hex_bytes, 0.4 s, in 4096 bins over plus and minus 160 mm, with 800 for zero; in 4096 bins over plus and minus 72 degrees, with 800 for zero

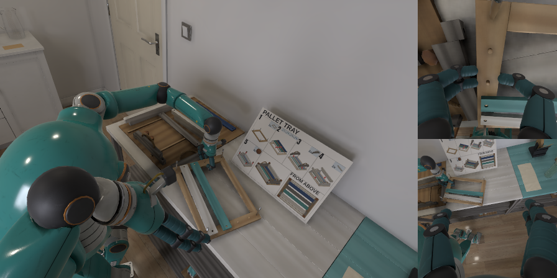R -15 425 270, 53 73 43, 57 6 -82, 126, tips 0 -75 146, 12 74 147, -12 74 147. L 69 834 786, -3 100 7, 43 8 -90, 30, tips 0 25 129, 12 -22 130, -12 -22 130. Base. Camera 1683, 7 66 75, 99 -10 0

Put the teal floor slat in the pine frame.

8008008008008008000008008008008008008008008008007F785579C8287FC7C7E0680080080080080D7FF80080D7FF800800800
